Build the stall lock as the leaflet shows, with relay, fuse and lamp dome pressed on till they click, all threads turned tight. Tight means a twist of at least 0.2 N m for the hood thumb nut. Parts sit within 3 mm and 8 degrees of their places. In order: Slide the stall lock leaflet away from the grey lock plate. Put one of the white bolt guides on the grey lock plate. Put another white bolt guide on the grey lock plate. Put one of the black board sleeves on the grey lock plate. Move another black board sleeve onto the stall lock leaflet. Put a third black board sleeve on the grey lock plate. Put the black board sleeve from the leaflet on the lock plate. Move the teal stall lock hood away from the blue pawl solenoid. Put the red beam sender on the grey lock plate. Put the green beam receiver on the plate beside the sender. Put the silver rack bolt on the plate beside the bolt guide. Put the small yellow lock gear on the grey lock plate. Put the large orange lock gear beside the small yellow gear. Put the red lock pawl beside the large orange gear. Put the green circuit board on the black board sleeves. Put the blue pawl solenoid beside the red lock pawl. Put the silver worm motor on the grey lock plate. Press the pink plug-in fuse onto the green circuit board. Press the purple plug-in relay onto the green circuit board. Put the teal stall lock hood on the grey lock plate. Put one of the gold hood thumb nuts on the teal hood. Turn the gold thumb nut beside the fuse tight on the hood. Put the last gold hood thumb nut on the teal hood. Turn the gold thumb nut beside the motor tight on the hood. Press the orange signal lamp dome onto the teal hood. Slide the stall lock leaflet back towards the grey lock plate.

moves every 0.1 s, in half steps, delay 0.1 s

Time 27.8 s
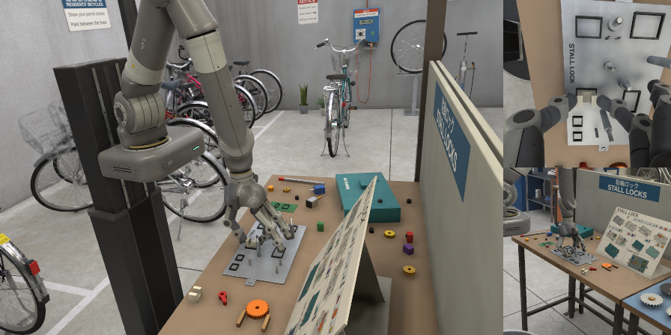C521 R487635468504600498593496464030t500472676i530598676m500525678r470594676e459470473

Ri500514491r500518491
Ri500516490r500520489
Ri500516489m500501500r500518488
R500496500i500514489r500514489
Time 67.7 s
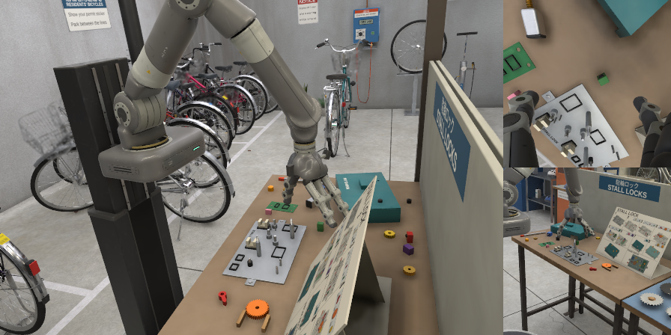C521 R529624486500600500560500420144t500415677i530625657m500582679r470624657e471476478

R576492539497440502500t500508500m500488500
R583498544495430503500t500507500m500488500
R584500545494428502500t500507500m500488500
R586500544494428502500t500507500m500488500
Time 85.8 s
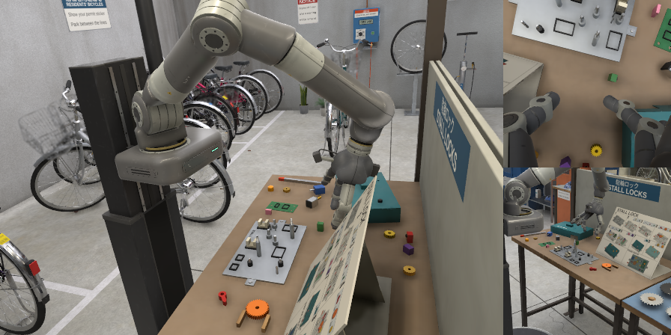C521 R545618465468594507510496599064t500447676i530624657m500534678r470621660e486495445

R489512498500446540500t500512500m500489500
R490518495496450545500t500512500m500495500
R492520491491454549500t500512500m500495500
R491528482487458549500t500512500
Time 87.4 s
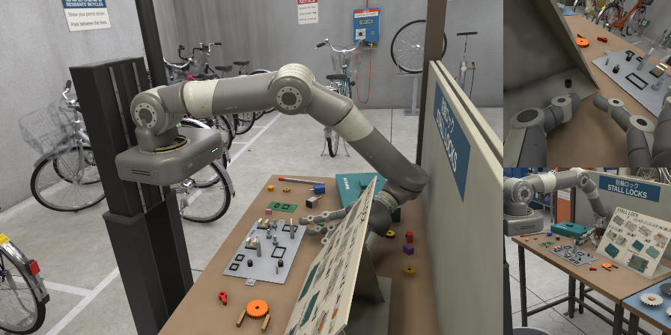C521 R540636443421546459450491586019t500477676i530620661m500520678r470624658e522537475

R500500500i500503497
hold
R498502494
R494504487
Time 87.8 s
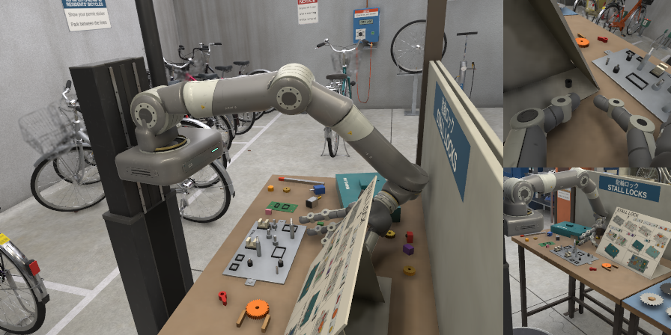C521 R540636443421546459450491586020t500477676i530624658m500520678r470625657e522537475

R490506478e494504480
R490506473
R489506469
R490504470
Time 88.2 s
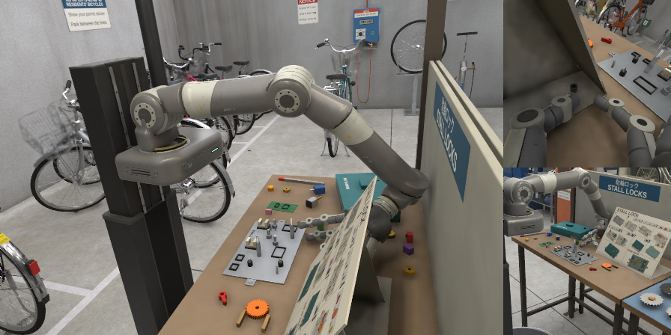C521 R538637438421546459450491586020t500477676i530624657m500520678r470625657e521538472

R491502472
R493502474
R492500477
R492500484
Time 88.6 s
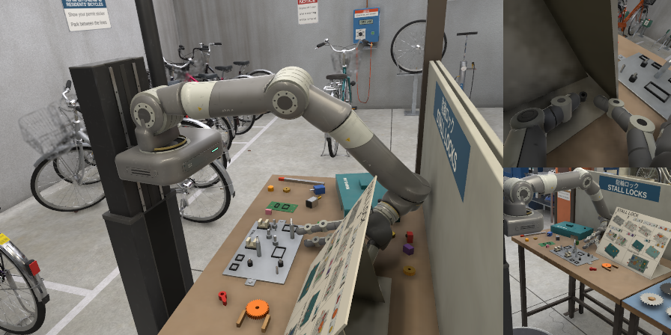C521 R536638432421546459450491586020t500477676i530624657m500520678r470625657e520538469

R494502487
R493502490
R495502492
R497502495
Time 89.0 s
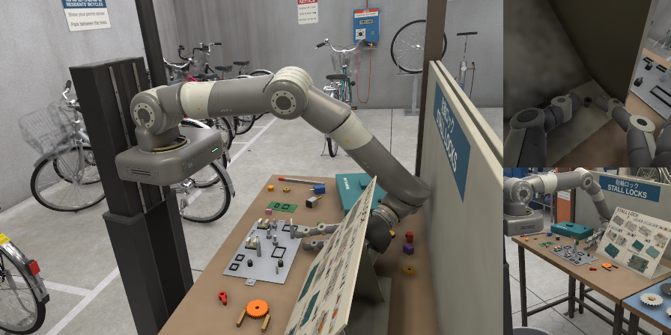C521 R535638429421546459450491586020t500477676i530624657m500520678r470625657e519538468

hold
R498502501
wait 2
Rt500505500m500495500
R500500500502502499500
Rt500505500
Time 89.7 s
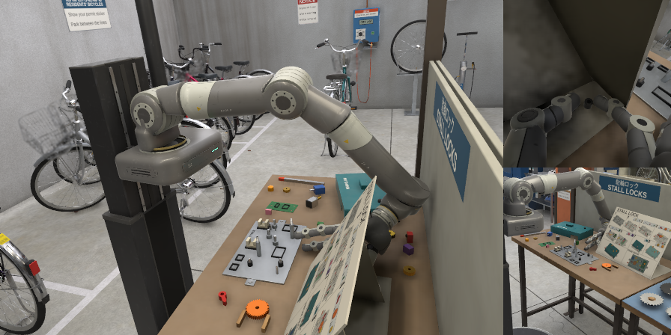C521 R535639429421546458449491586019t500477676i530624657m500520678r470625657e519538467

R497500499500500500500t500505500m500495500
R498500501t500505500m500495500
Rt500502499m500498499r500499501
Rt500502499i500495504m500496498r500495504
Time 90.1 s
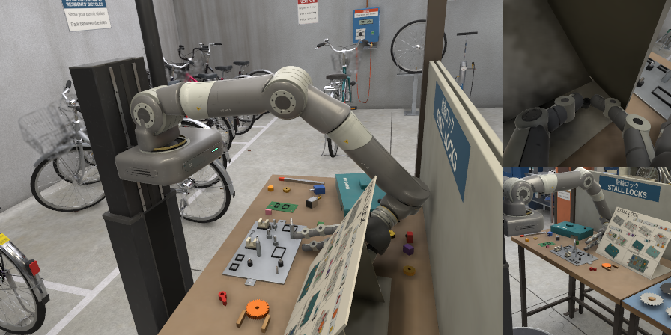C521 R534639429421546459450491586010t500482676i530624657m500515679r470625657e519537467

Ri500493506r500493506
Rt500504499i500492506m500494498r500493506
Ri500493506r500492506
Ri500493505
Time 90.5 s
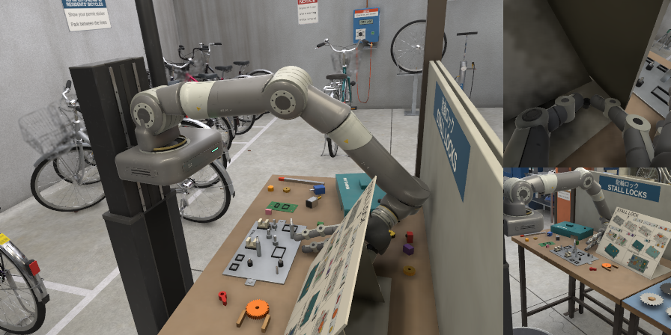C521 R534639429421546459450491586009t500482676i530618662m500515678r470620661e519537467

hold
Rr500494504
R502500499
R504500502
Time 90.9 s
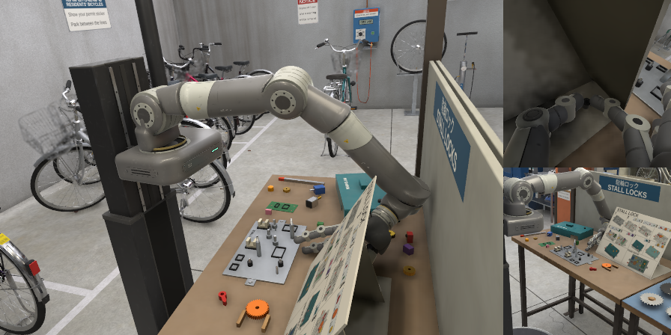C521 R534639429421546459450490586009t500483676i530612667m500514678r470616664e519537467

R504500507
R506500513
R508500516
R509502521
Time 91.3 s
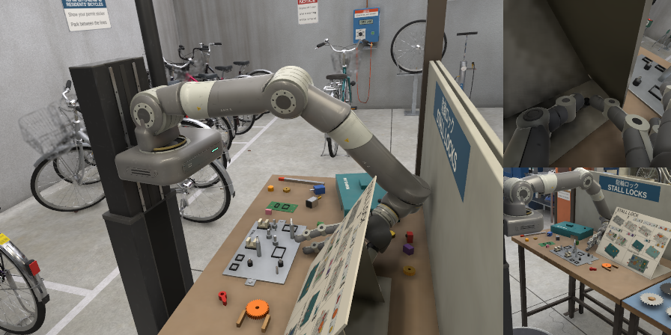C521 R535638430421546459450490586006t500484676i530611667m500513678r470612667e520537468

R509502525t500502499i500499501
R510502530t500502499
R509502532e504504509
R509502532501502497500m500498500
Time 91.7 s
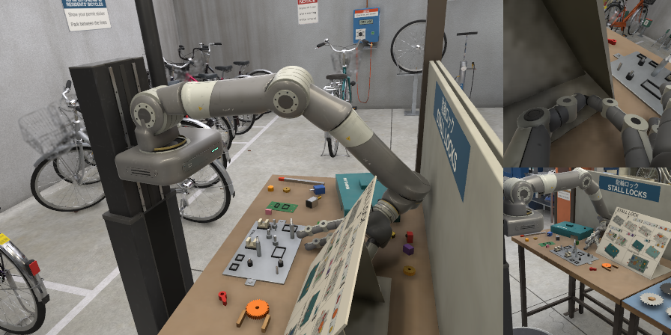C521 R537638435421546459450490586002t500486675i530611668m500511677r470611667e521538471

R508502531501502494500
R508500531503500493500
R507500529503500493500m500498499
R506500527503502493500
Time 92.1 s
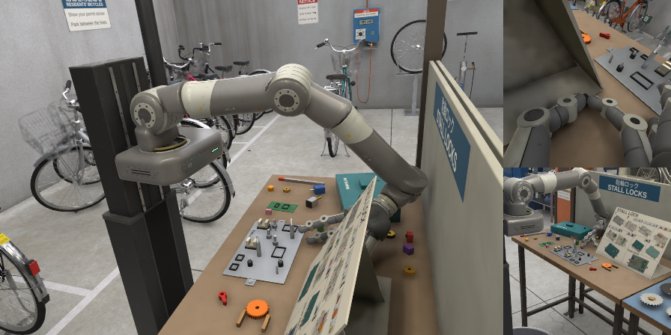C521 R539638442423549460449490586001t500486675i530610668m500510677r470611667e521536472

R504500524505502492500
R503502519503500493500
R503502515502500496500
R502504511
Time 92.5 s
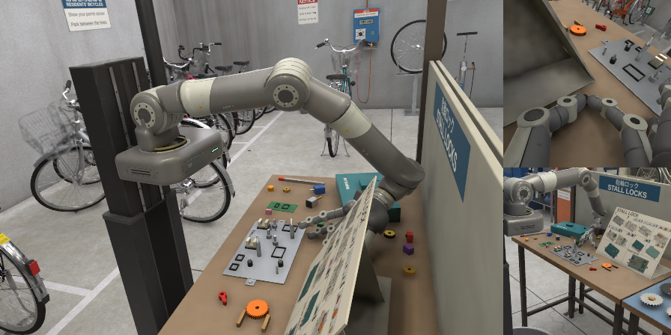C521 R540638447425554462449490586000t500486675i530610668m500510677r470611667e520533471

R502504506
hold
R501502502499500498500
hold
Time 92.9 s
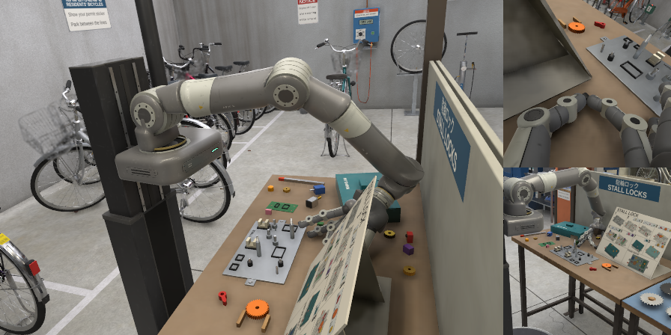C521 R540639449425555462449489585000t500486675i530610668m500510677r470611667e520533472

R500502500t500502500
hold
hold
hold
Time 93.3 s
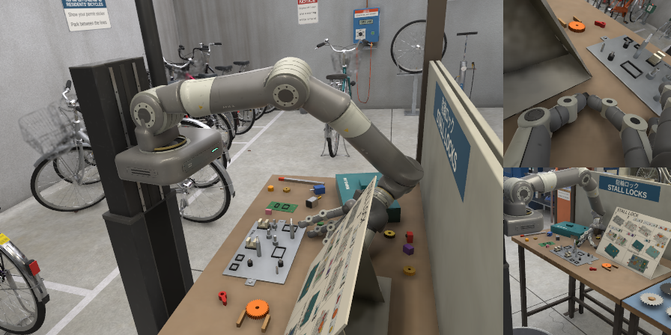C521 R541639449425555462449489585000t500487675i530610668m500510677r470611667e520533471

R500496500t500501500
R500488500t500500499m500499500
R500472500t500499500m500501500
R498456501501504497500t500497500m500502500
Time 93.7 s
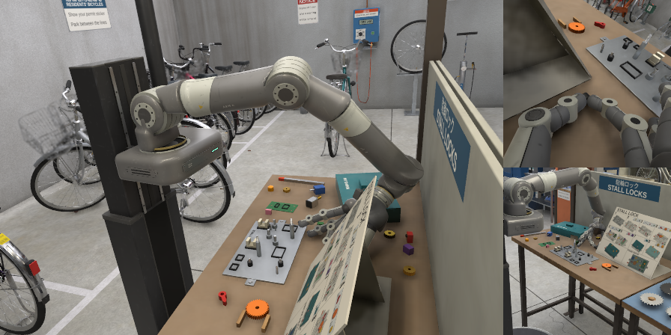C521 R541638449425555462449489585000t500487675i530610668m500510677r470611667e520532471

R488454515507524486500t500496500m500504500e471448455
R479460530514546474500t500493500i500503498m500507500r500503498e447440418
R471474533514560467500t500491501i500508494m500509501r500508494e428440399
R470488538512566464500i500511492m500508501r500510492e412446393
